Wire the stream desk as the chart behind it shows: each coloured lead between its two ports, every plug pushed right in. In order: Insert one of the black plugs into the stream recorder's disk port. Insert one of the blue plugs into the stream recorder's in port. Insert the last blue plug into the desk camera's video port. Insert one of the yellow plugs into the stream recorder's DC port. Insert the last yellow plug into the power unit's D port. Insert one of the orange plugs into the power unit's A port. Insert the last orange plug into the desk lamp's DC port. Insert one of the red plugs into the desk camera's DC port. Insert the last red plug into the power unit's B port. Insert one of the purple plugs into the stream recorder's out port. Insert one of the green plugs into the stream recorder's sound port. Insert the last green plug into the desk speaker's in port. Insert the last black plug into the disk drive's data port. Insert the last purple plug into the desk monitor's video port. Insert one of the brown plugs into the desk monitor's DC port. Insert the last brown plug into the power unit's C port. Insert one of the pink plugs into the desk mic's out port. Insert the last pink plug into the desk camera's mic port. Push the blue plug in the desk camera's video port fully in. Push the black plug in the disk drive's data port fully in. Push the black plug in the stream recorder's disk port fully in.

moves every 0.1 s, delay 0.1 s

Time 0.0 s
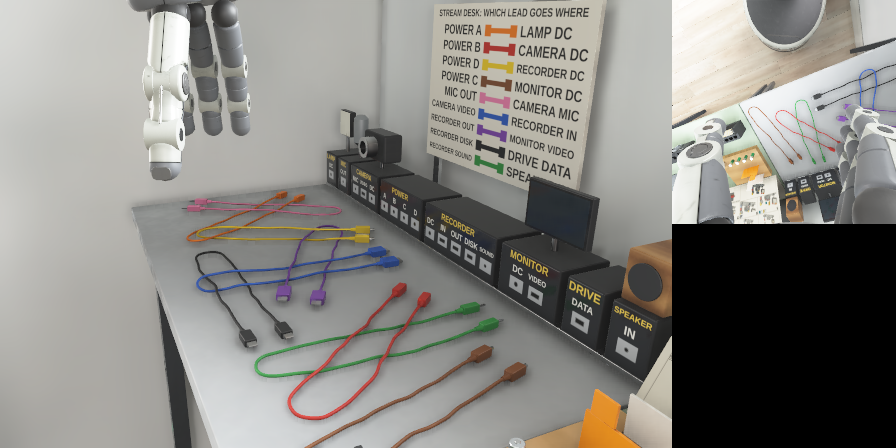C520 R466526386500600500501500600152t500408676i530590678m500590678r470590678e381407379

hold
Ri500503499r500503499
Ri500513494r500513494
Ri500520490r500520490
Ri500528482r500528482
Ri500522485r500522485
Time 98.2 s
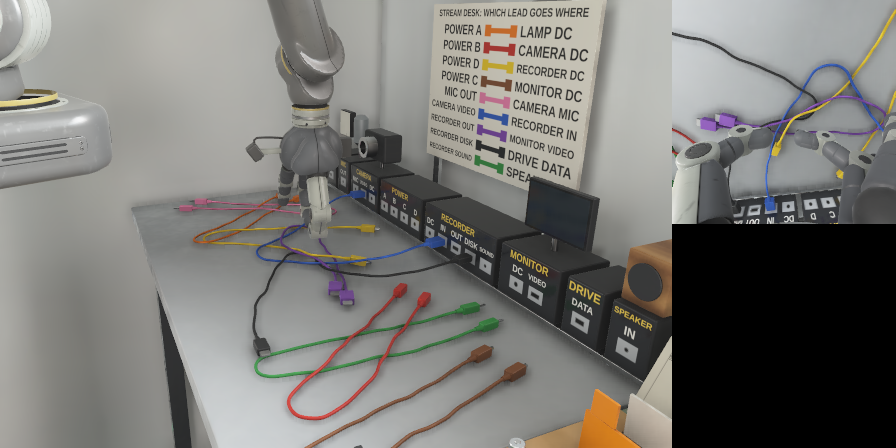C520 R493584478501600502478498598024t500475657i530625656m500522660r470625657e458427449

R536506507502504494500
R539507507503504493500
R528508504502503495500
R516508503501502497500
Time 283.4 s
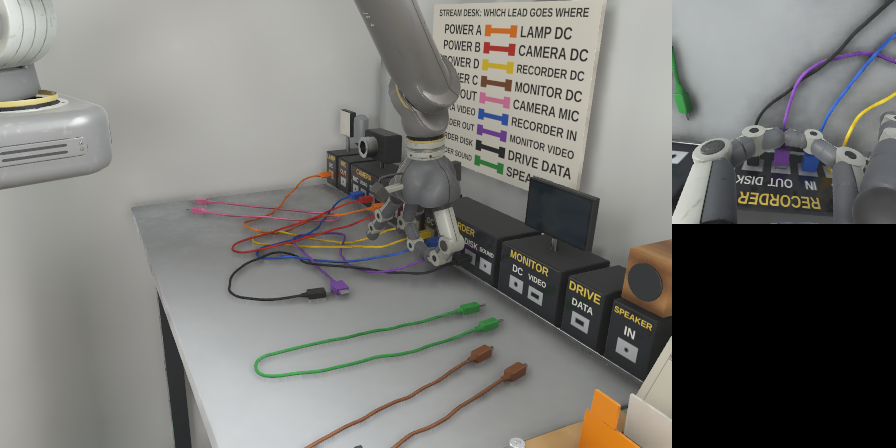C520 R538594471508600504452500588000t500489658i530619662m500508660r470616665e480451428

R503496504t500507496i500492506m500489493r500494504
R504496504t500508495i500492505m500487492
R505497504t500509495i500492505m500485491r500497502
R506498504t500510494i500492505m500483490r500495503
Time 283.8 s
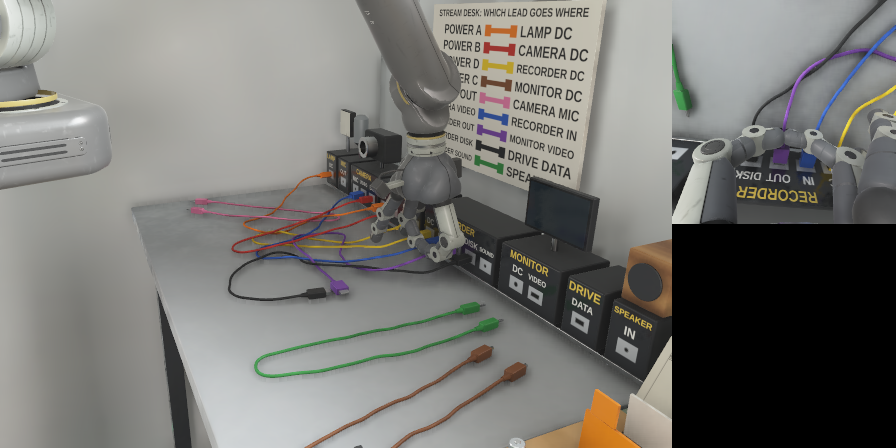C520 R538593472508600504452500588000t500489658i530611668m500508660r470609669e480451428

R507499504t500511493i500492505m500482488r500495503
R508499504t500512492i500492505m500481487
R507500503i500492504r500497502
R508499504r500497502
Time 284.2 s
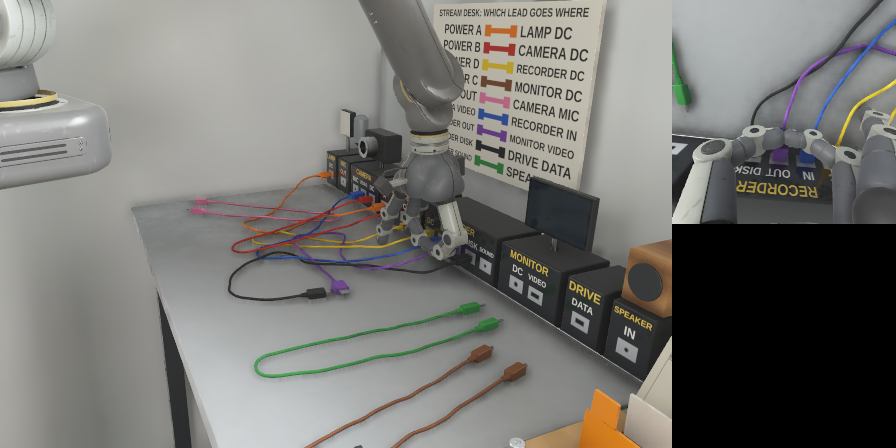C520 R539593473508600504452500588000t500489658i530600674m500508660r470605672e481452429

R509499505
R510499506i500497501r500499500
R511498506t500511493m500482489r500501499
R512498507t500509494i500501500m500486491
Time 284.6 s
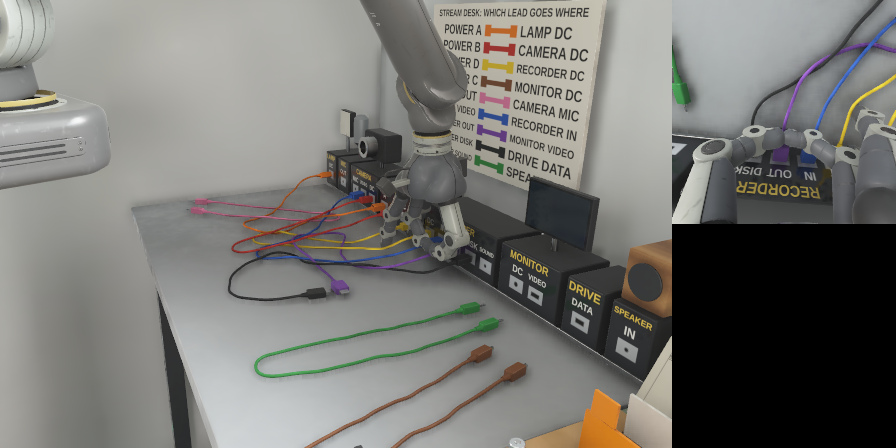C520 R540593473507600504452500588000t500489658i530595676m500508660r470602674e481453429

R512498507t500506496i500505498m500489494r500501499
Rt500504497i500509496m500493496r500502498
Rt500503498i500511494m500494497r500505496
Ri500512493r500508495
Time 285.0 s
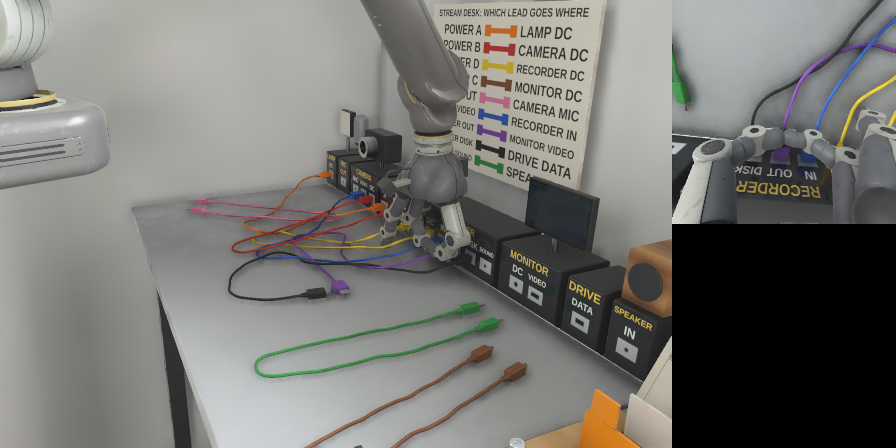C520 R540593473507600504452500588000t500489658i530601674m500508660r470603672e481453429

Ri500510493r500509495
Ri500507495r500507496
R508498505i500505497r500504497
R503498503i500503498r500503498
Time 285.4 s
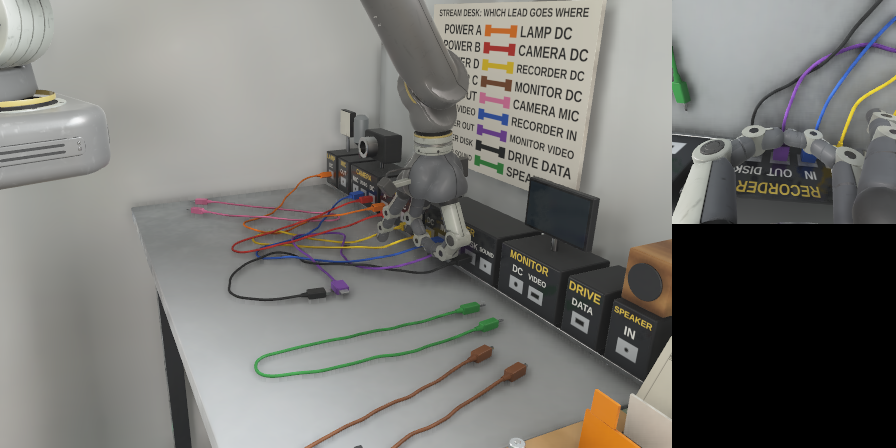C520 R540593473507600504452500588000t500489658i530612666m500508660r470612667e481453429

R500498502t500502498i500502498m500496497r500503497
Rt500496499i500505496m500504498r500505496
Rt500488500i500509493m500512499r500509493
Rt500486501i500509493m500515500r500510493
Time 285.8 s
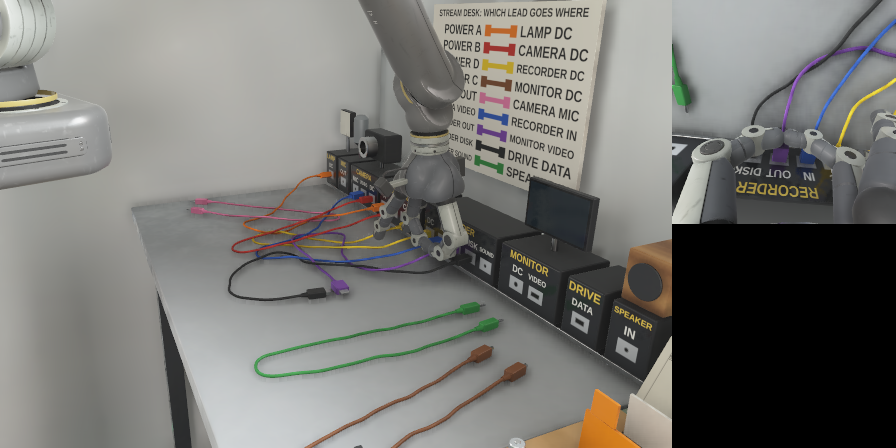C520 R540593473508600504452500588000t500488658i530617663m500509659r470613666e481452429

Rt500485502i500506495r500511492
Rt500492500r500510492
Rt500497499r500512489
Rr500513488
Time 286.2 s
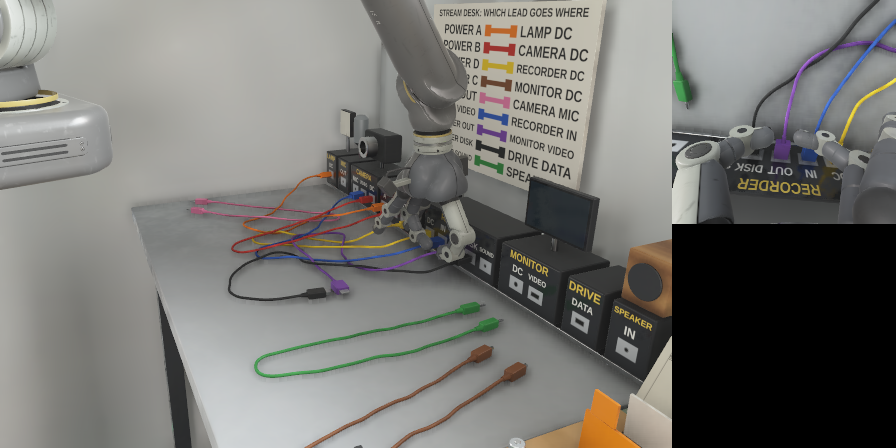C520 R541593473508600504452500588026t500474658i530624657m500523660r470617664e481452429

Rr500515486
Rr500514487
R498498503r500514487
R497496503r500514486
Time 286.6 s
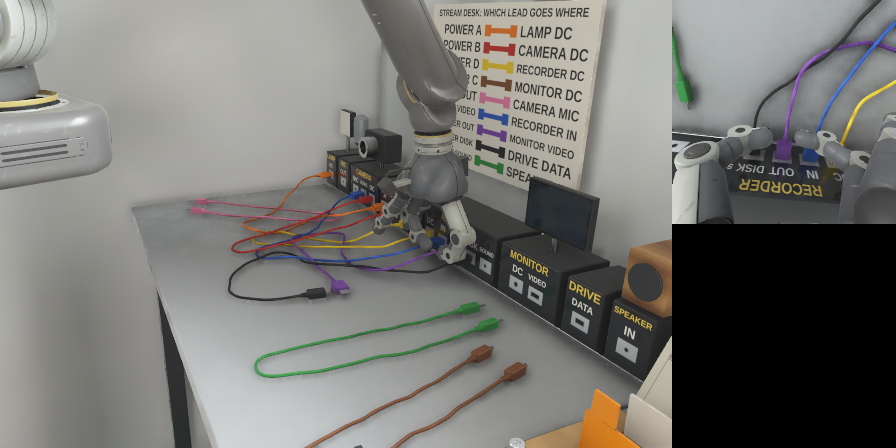C520 R541593473508600504452501588026t500474657i530625657m500523660r470619662e481452429

R494493502r500514486
R491490499r500506494
R487487494r500499500
R482486490r500497503
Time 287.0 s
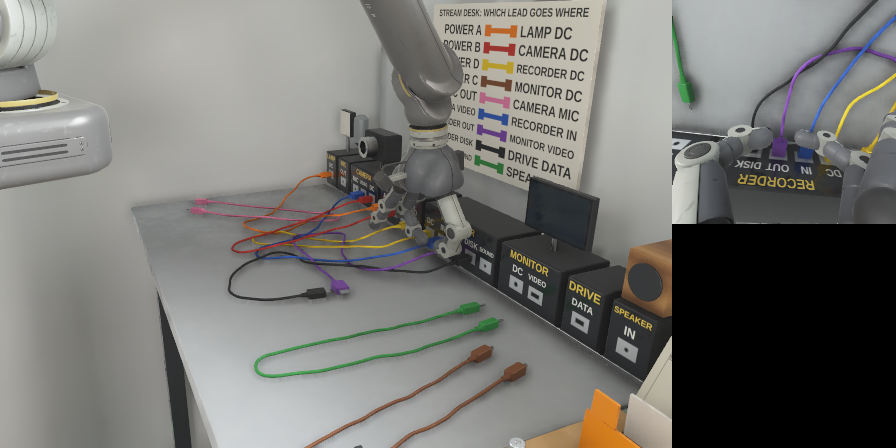C520 R538589473508600504452500588026t500474657i530625657m500523660r470630652e478447428

R487486484499500502500t500494500m500507500r500495505
R499487476498500506500
R508490474498500507500t500492500m500508500
R509494480499500505500m500505500
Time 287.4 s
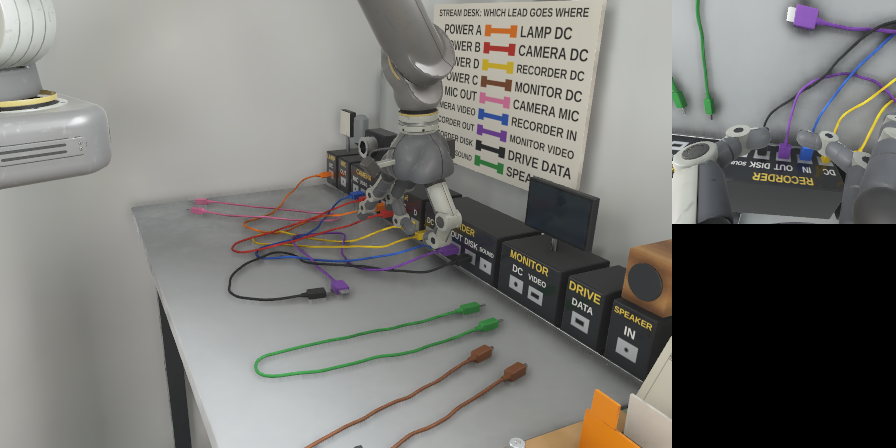C520 R534583466505600503452500588034t500471657i530625657m500528660r470626656e475443424

R505497490499500503500
hold
R501500499
R500500499t500499501
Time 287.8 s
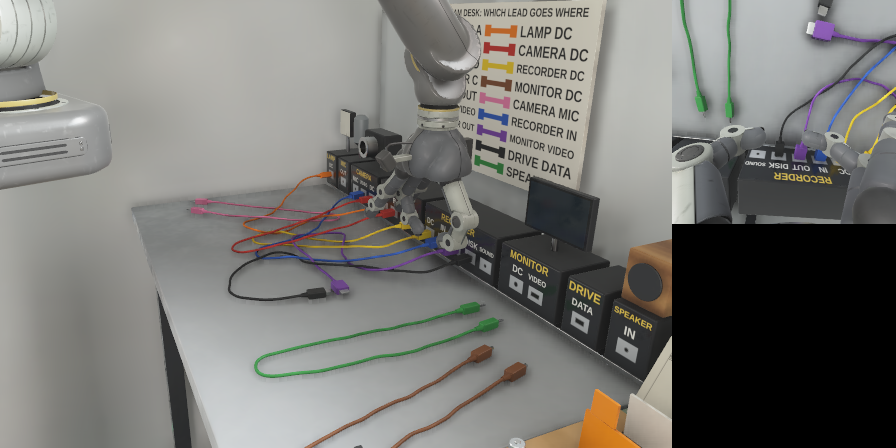C520 R536582460500600502452498588044t500466657i530625657m500533660r470625657e475445420

hold
Rt500497503m500503502
Rt500490511m500515512
Rt500467520m500536519
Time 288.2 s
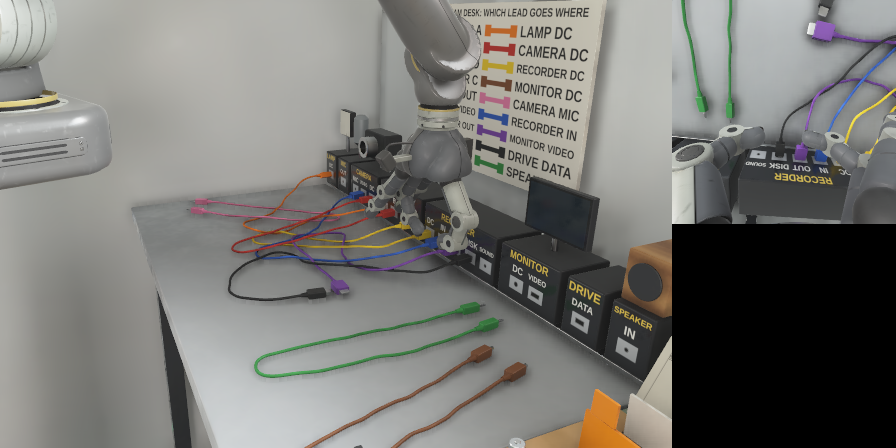C520 R536582460500600502452499588047t500464659i530625657m500534661r470625657e475445420

Rt500451516m500544516
Rt500456509m500538507
Rt500470500
Rt500486498m500513499
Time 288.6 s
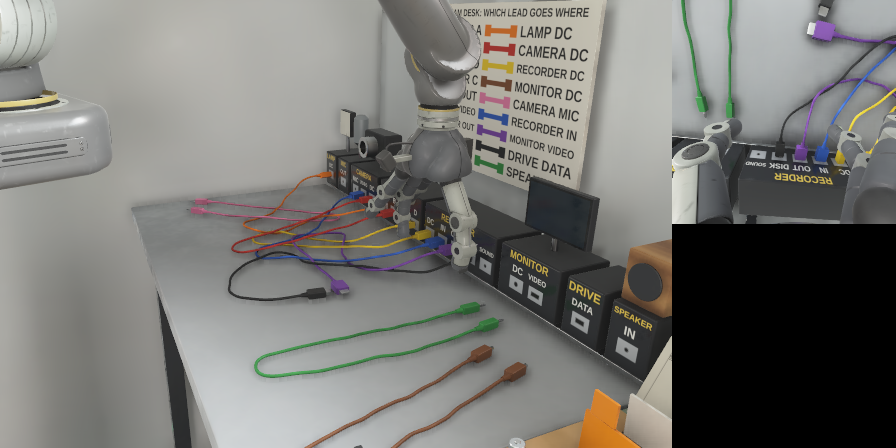C520 R536582460500600501452499588133t500422678i530625657m500578680r470625657e475445420

Rt500494498
Rm500504499
R501500498t500507499m500491499
R503500494500499501500t500511500m500488500
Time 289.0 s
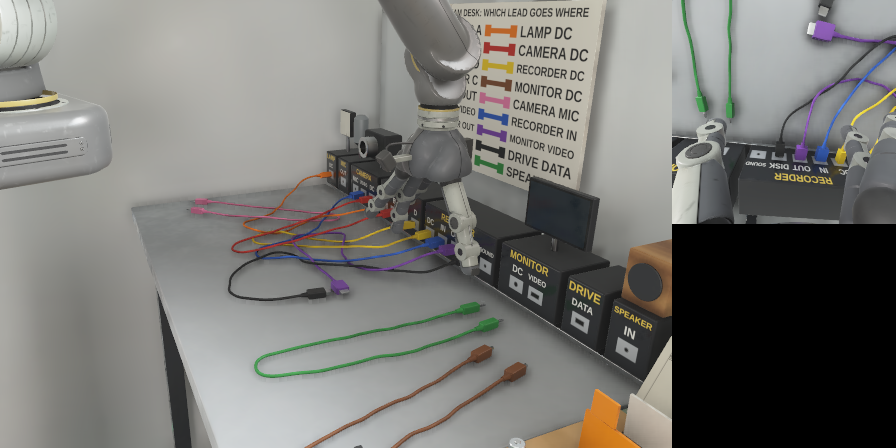C520 R536582460500600501452499588152t500408676i530625657m500590678r470625657e475445420

R508500486500497501500t500511500m500489500
R513500477500494500500t500510499m500489499
R517501468500492500500t500508499m500489499
R521501462500491500500t500507499m500489499
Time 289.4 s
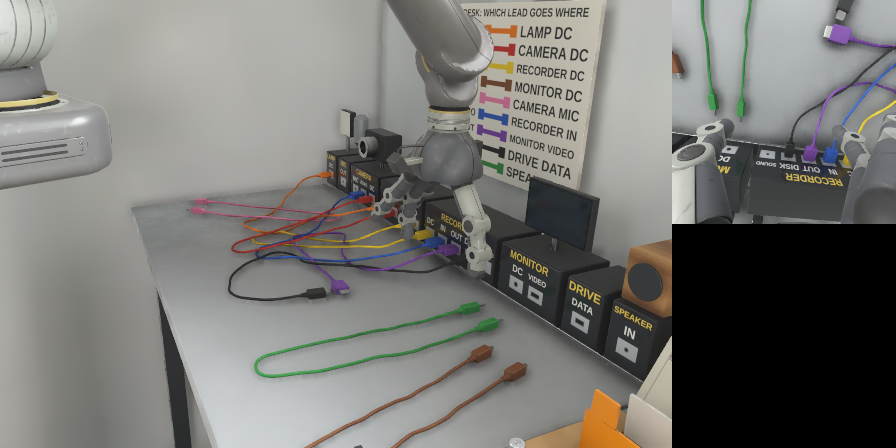C520 R540582454499600501447498585133t500420676i530625657m500577679r470625657e476447417

R519503465500493500500t500506500m500488500e503514478
R512506477500495500500t500507500m500487500
R506506489t500507500m500487501
Rt500509500m500487500
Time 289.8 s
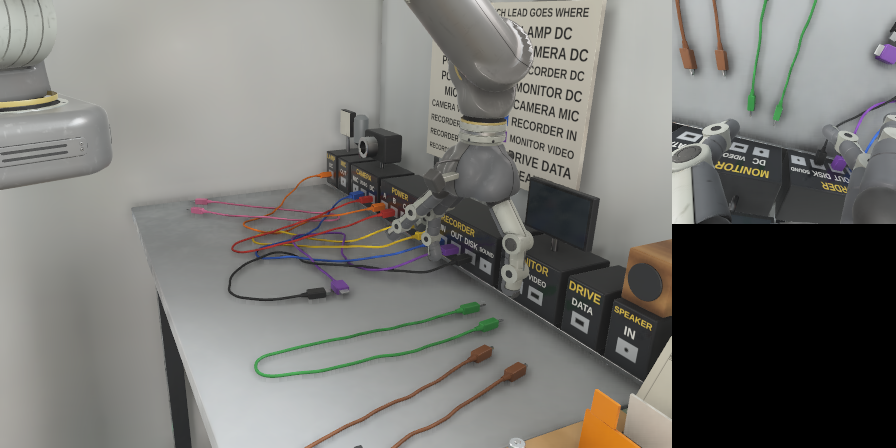C520 R547584439498600502438498578108t500429676i530625657m500560678r470625657e478453408

Rt500509500m500488500
R500500500t500509500m500488500
Rt500509500m500488500
Rt500510500m500488500
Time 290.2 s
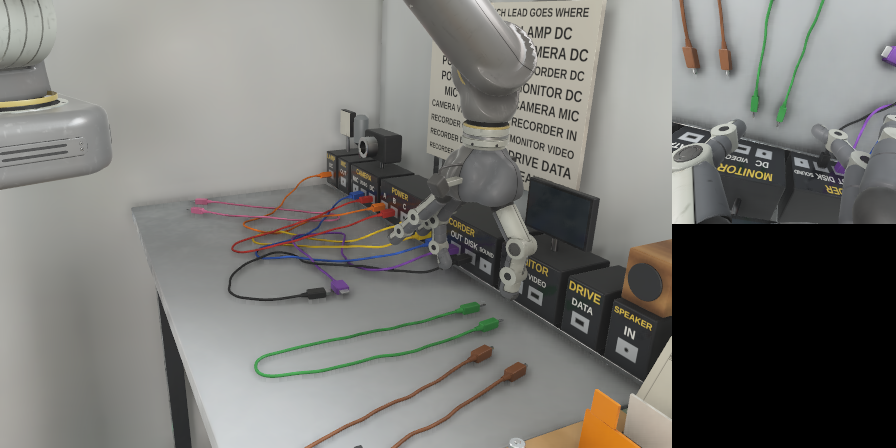C520 R548584439499600501438498578087t500437676i530625657m500547678r470625657e478453408

Rt500510500m500488500
Rt500510500m500488500
Rt500511500m500488500
Rt500512500m500488500
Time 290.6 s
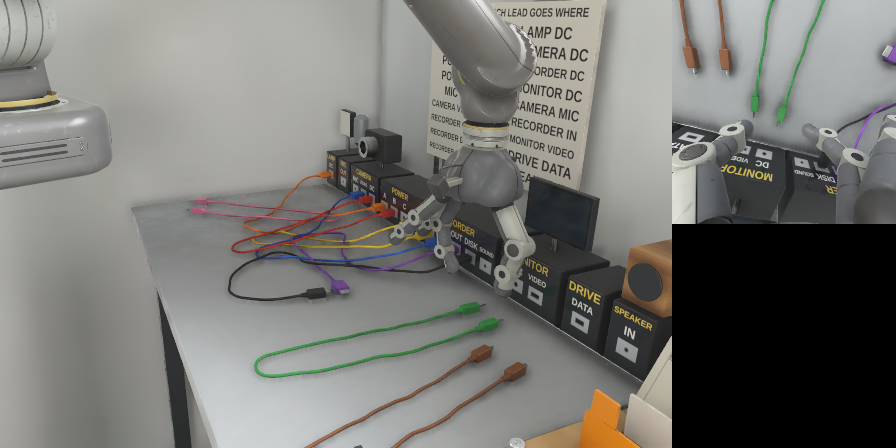C520 R548584439499600501438498578060t500448676i530625657m500531678r470625657e478453408

Rt500512500m500495500
Rt500512500m500495500
Rt500512500m500497500
Rt500513500
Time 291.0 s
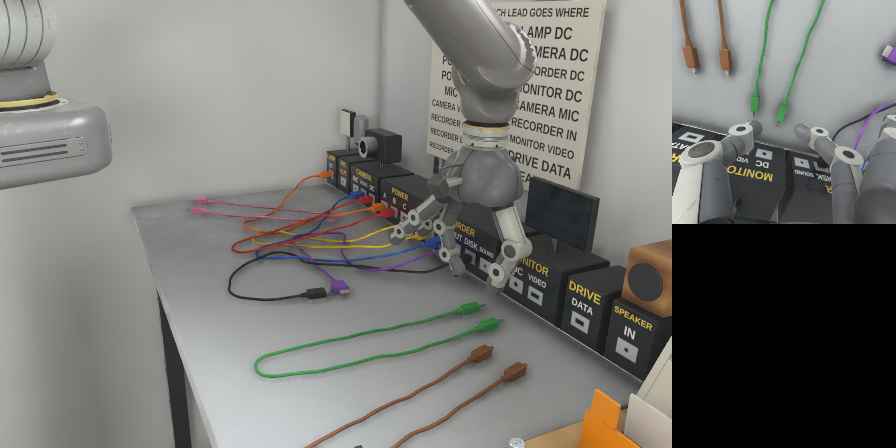C520 R548584439499600501438498578039t500461676i530625657m500523678r470625657e478453408

Rt500513500
Rt500502499m500496499
Rt500506498i500497502m500488496r500497502
Rt500505500i500500499m500500501r500499500
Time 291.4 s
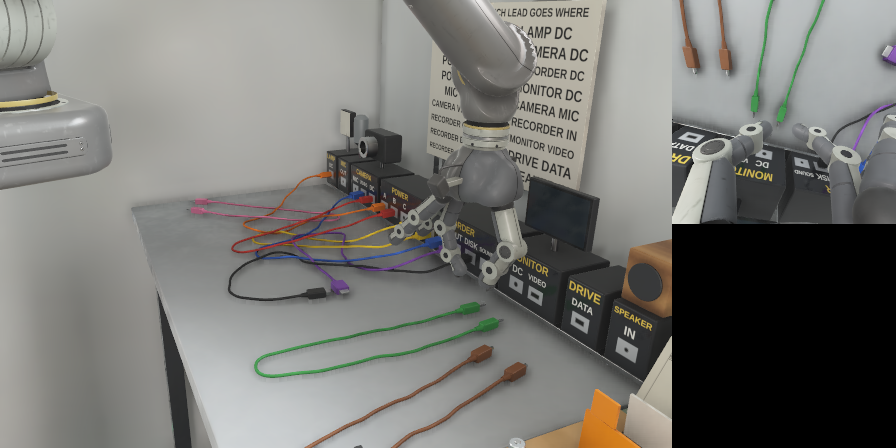C520 R548584439499600501438498578025t500472676i530625657m500521678r470625657e478453408

R499503499500499500500t500507499i500498501m500494498r500499501
R498508498t500511497i500495505m500489496r500494505
R497514497500499500500t500501500i500502499m500502500r500501499
R496519497500499500500t500499501m500508502
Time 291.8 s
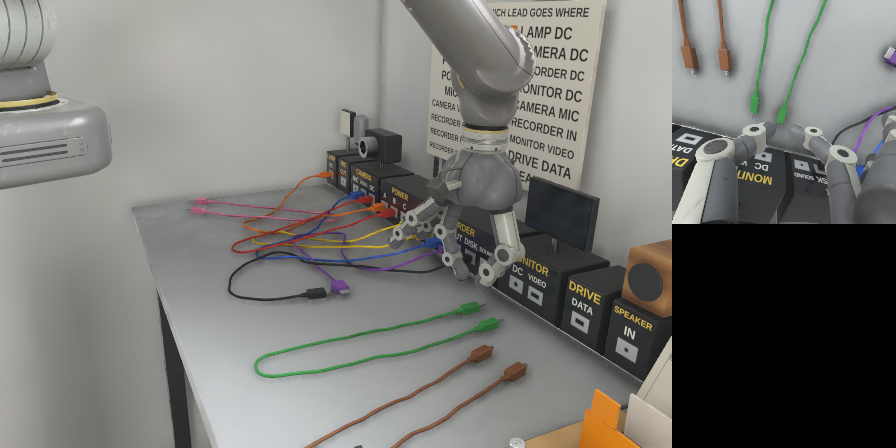C520 R547586439499600501437498578011t500478675i530622658m500513676r470623658e478454408

R496520498500499500500r500505496
R498517499
R499513500
R500508500
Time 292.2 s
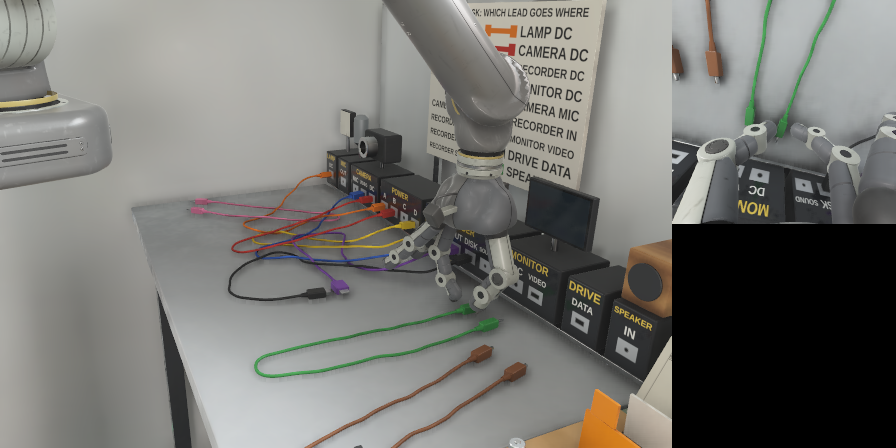C520 R546595438498600501436498577019t500478676i530624658m500520678r470625656e481459408

R500504500
hold
hold
hold
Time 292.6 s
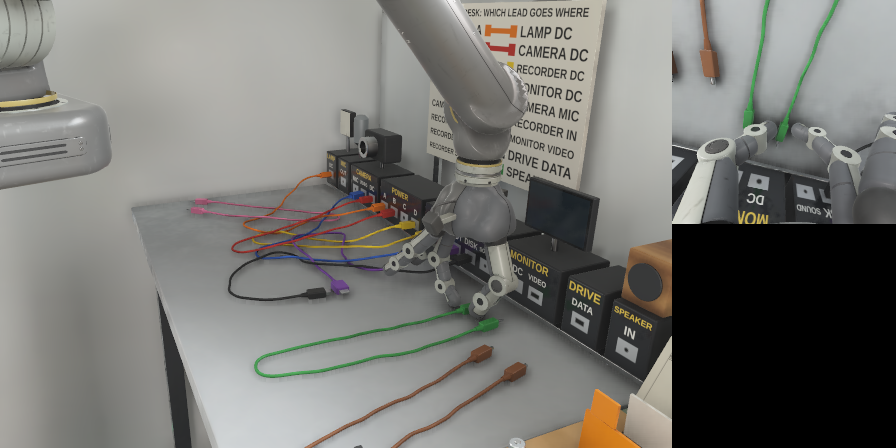C520 R546596437499600501436499577019t500478675i530624658m500520678r470625657e481459408

hold
Rt500503501m500496501
hold
Rm500496500
Rt500505500m500494499
Rt500505500m500494500
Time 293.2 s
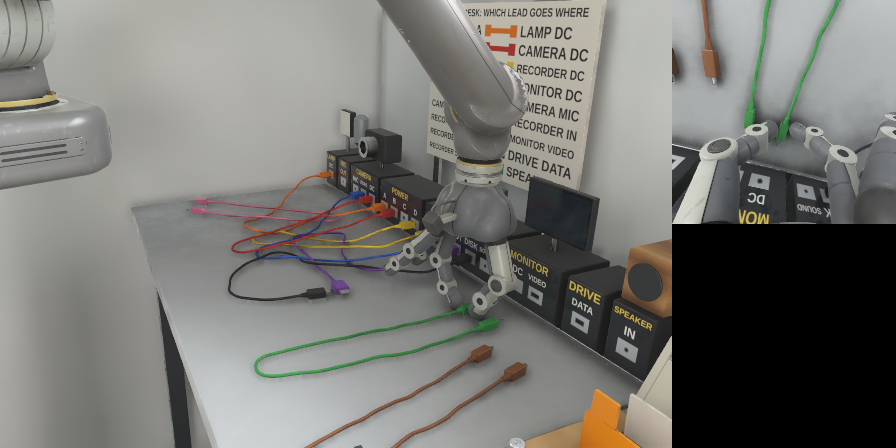C520 R546595437499600501436499577014t500480676i530624658m500517678r470625657e481459408

Rt500505500m500495500
Rt500503499m500496498
Rt500507497i500497502m500489495r500497503
Rt500512495i500493506m500482491r500492506
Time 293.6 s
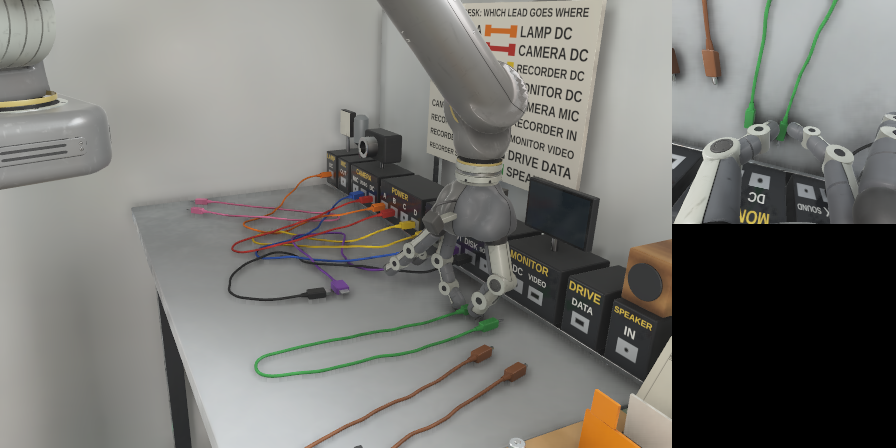C520 R546595437499600501436499577009t500482676i530624658m500514679r470625657e481459408

Rt500513494i500490508m500481491r500491508
Rt500514495i500492506r500492506
Rt500513495i500494504r500492506
Ri500497502m500481492r500492506
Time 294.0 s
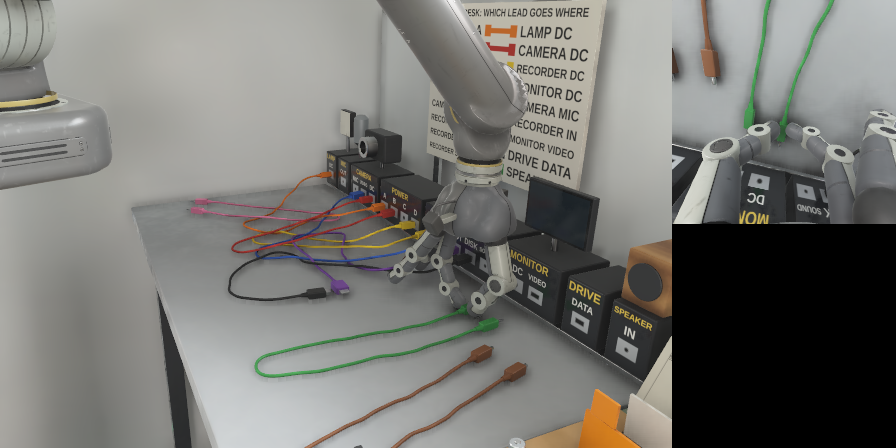C520 R546596437499600501436499577006t500483675i530610669m500512677r470616665e481459408

Rr500492505
Rr500492505
hold
Ri500502498r500493504
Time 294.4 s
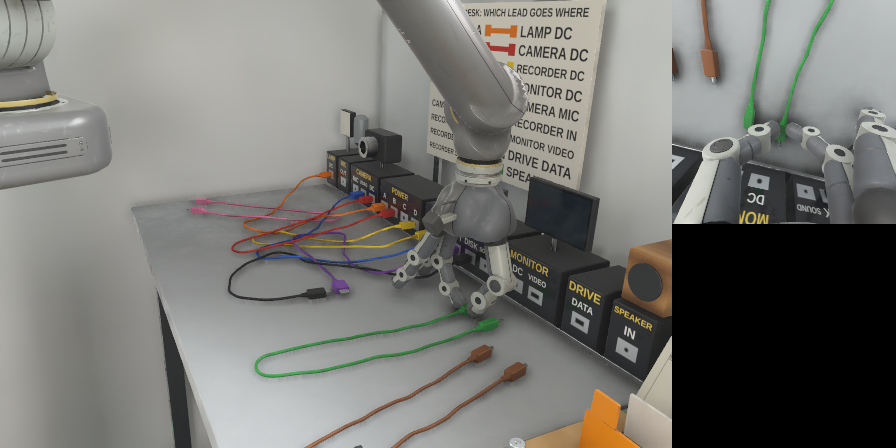C520 R546596437499600501436499577006t500483675i530605672m500512677r470607670e481459408

hold
Rr500494503
hold
R499502500r500495502
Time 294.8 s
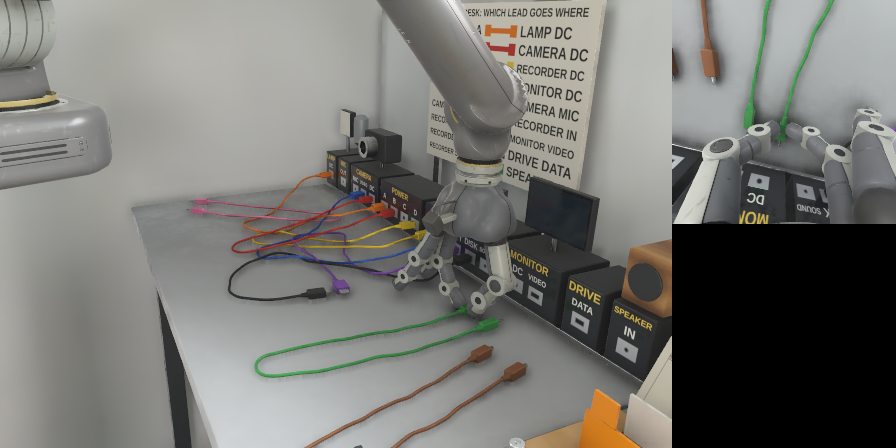C520 R546596437499600501436499577006t500483675i530602674m500512677r470602673e481459408

R499500500r500495502
R499496500
R499491500r500495502
R500484500
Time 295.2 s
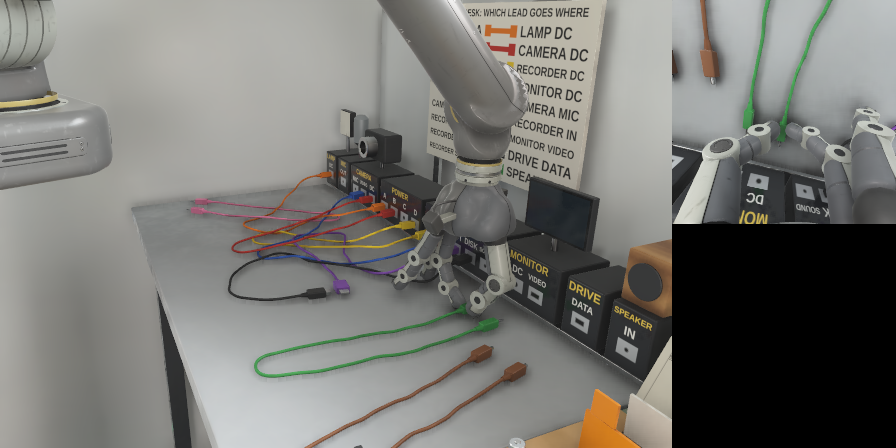C520 R546594437499600501436498577006t500483675i530602674m500512677r470598675e480458408

R500479501
R498479509500502500500
R494481520500506499500
R493488529500509499500
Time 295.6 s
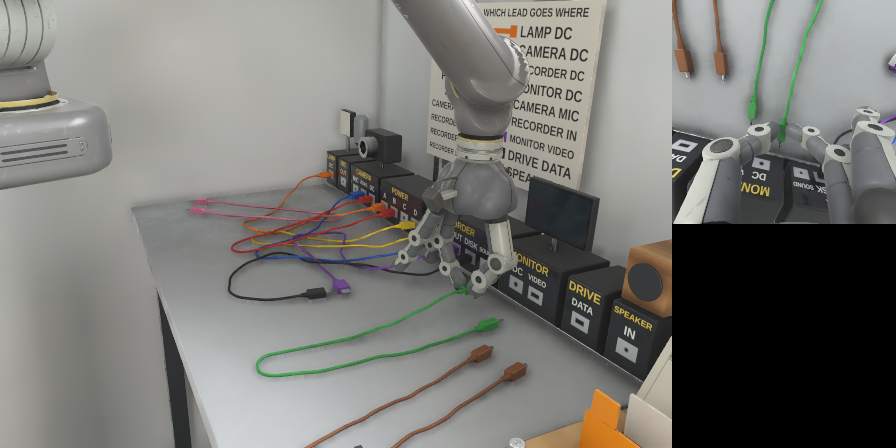C520 R545586440499600501438498579006t500483675i530602674m500512677r470594676e477451410

R495497534500510499500
R501506529500508499500
R507511519
R509511509500501500500
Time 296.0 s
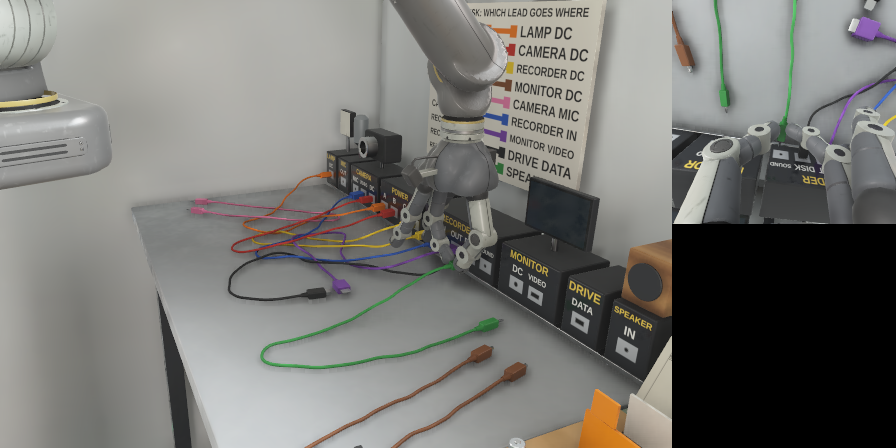C520 R544585452501600501448500586006t500483675i530602674m500512677r470594676e478450417

R507508503
R504504501
hold
R500500500
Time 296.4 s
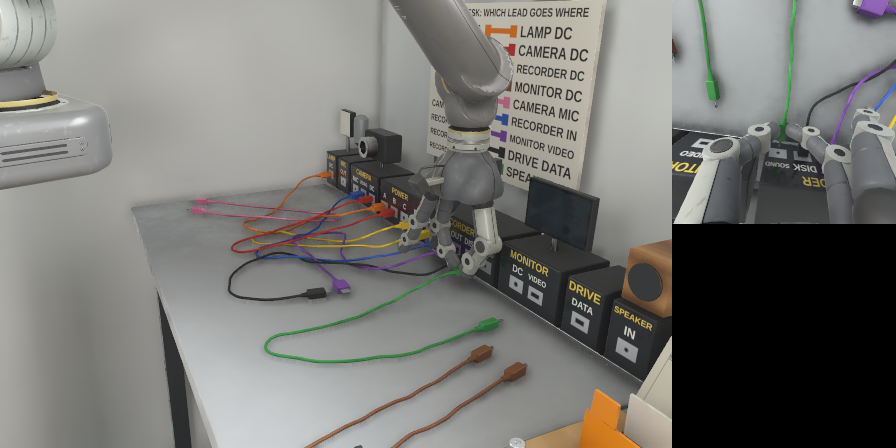C520 R547589455501600501449499586006t500483675i530602674m500512677r470595676e481454419

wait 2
R501500501
R504500502500500499500
R506500502500500498500
R506500502
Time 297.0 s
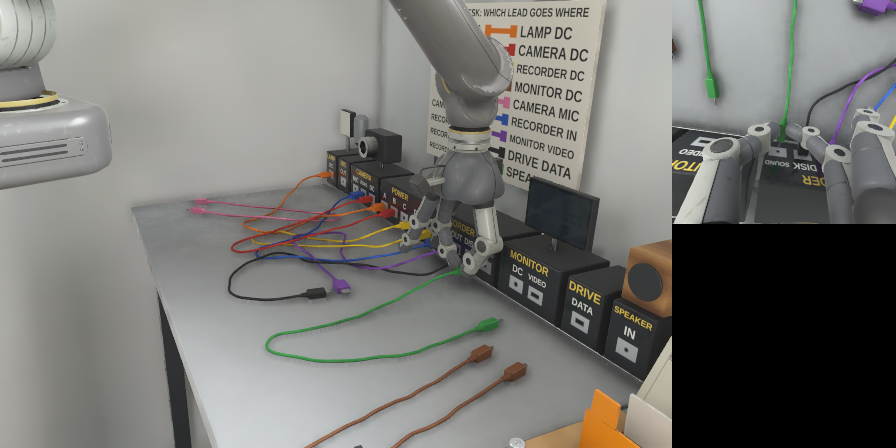C520 R548589456502600501449500586006t500483675i530602674m500512677r470595676e481455419

R506500503
R506500503
R505500502
R505499502
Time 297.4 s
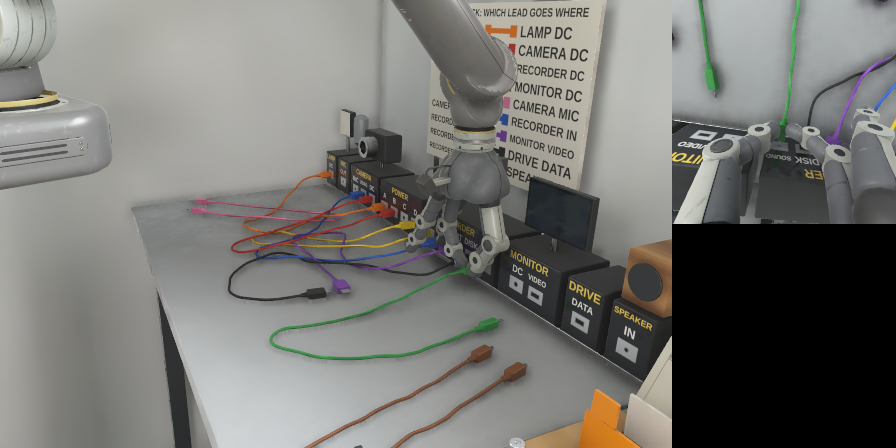C520 R551589456503600501449500586006t500483675i530602674m500512677r470595676e482456420

hold
hold
hold
R501500501t500517493m500475488
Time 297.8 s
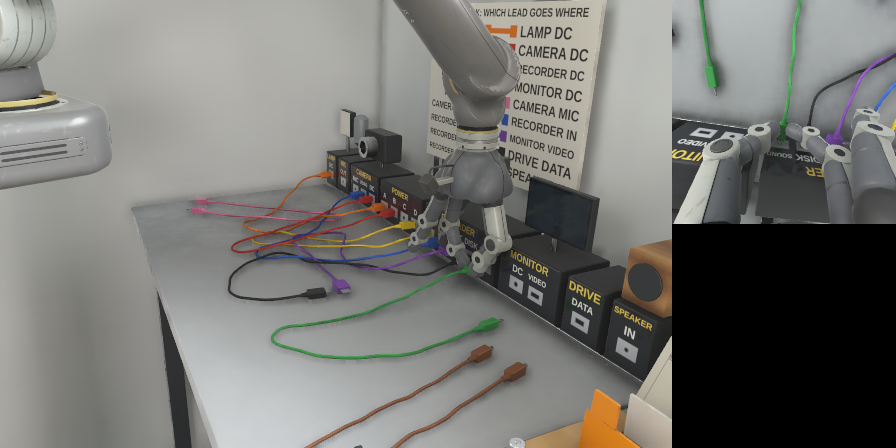C520 R551589457503600501449500586006t500483675i530602674m500512677r470595676e482456420

R500500500t500514495i500505497m500480491r500499500
Rt500505498i500502499m500493497r500500501
Rt500499500i500501500m500501500r500499500
Rt500498500i500499500m500502500r500499500
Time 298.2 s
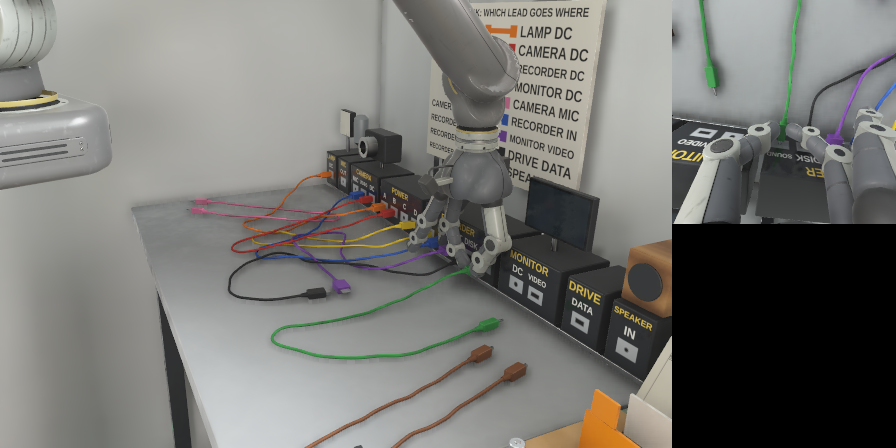C520 R551589457503600501449500586008t500482676i530603674m500513678r470595676e482456420

Rt500497500m500503500r500500499
Ri500498501
Ri500501500m500503500r500506498
Rt500500499m500502500r500506498
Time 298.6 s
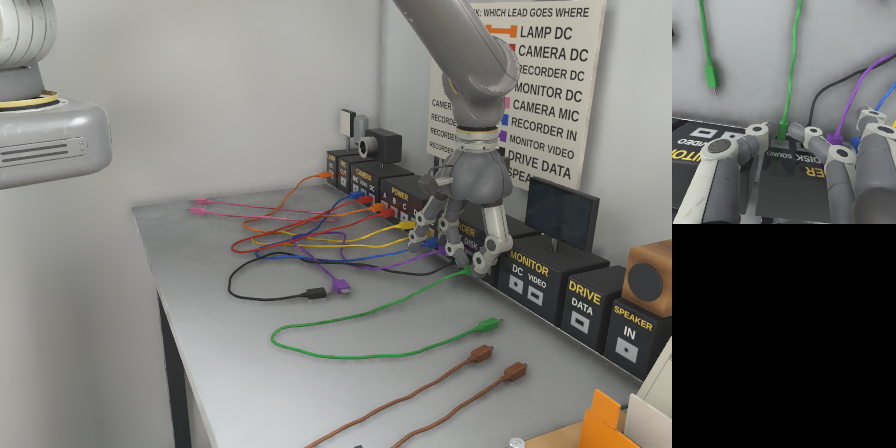C520 R551589457503600501449500586013t500480676i530601674m500516678r470595675e482456420

R500500500501501499500i500503499r500507497
R497501500503502495500t500501500i500504498
R494502499505503491500r500507496
R492504498507504488500r500507496
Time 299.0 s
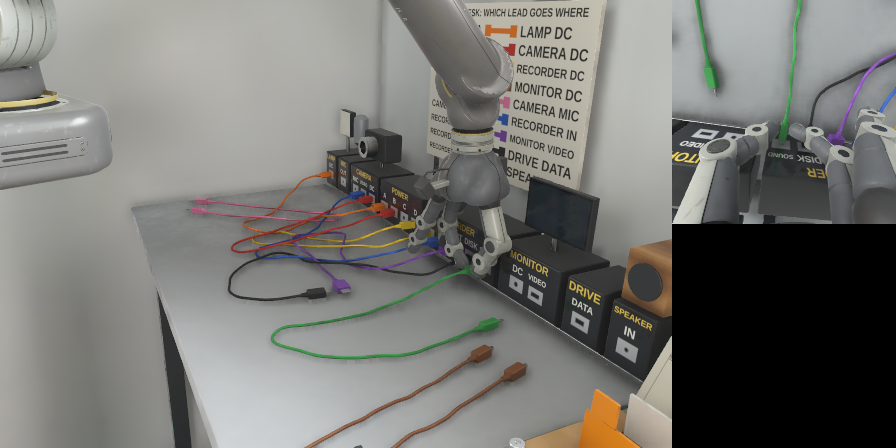C520 R551589456511599505451501587014t500480675i530605673m500517678r470598675e480453418

R491504497507504487500r500507496
R491504497507503488500r500508496
R492503499506502489500
R494501500504501494500
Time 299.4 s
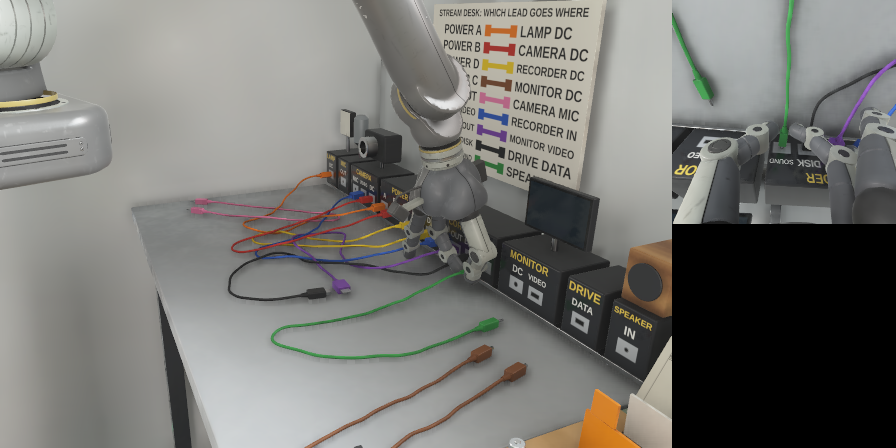C520 R548591455530595513456501590013t500481676i530606672m500517678r470600673e475446419

R497500501
R499501501500500500500
Rt500504500i500516488m500497500r500527481
Ri500519485m500496500r500524483
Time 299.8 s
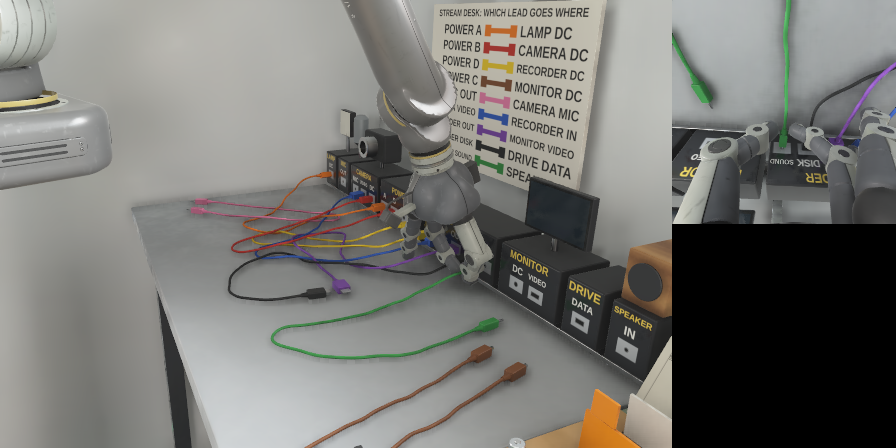C520 R547591455531594515457500590013t500481676i530606671m500517678r470601673e475445419

Rt500504500r500523484
Rt500504500m500496500
Rt500499500m500496500
Rt500499500m500496500
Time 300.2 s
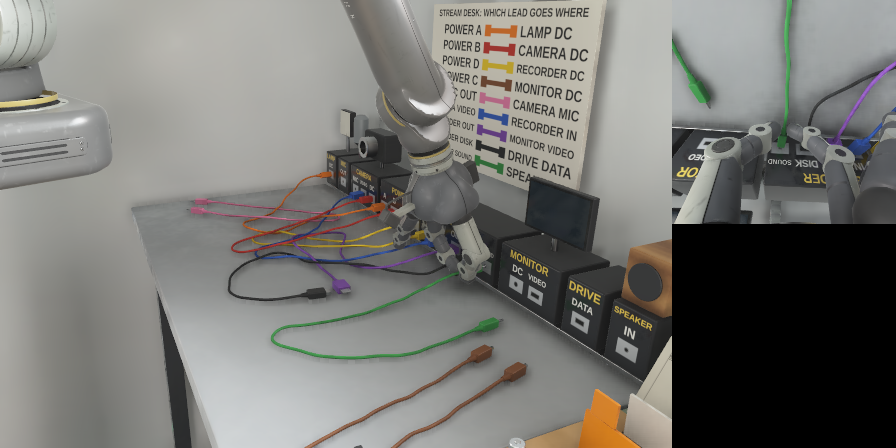C520 R547591455531594515457500590005t500484676i530624657m500513678r470625656e475445420

Rt500503499m500496499r500499501
Rt500509497i500493506m500491496r500496504
Rt500511496m500490495r500491508
R501499500i500493506m500488495r500491508
